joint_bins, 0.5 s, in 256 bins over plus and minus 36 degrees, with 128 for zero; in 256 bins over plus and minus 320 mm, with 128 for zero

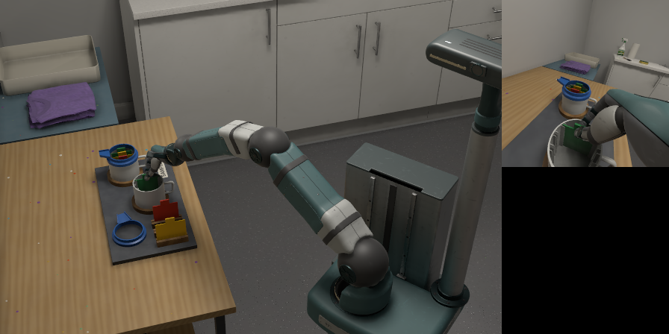R joints 101 54 70 8 42, -49 -768 106, 34 -36 -87, -68 -73 4, 0, tips 15 40 125, 16 55 126, 6 45 64. Torso joints 591. Base. Camera 1169 506 1496, -63 -46 -62, -58 81 -2

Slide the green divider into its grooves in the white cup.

127 110 141 135 129 19 128 125 128 128 131 128 128 128 130 128 128 128 128
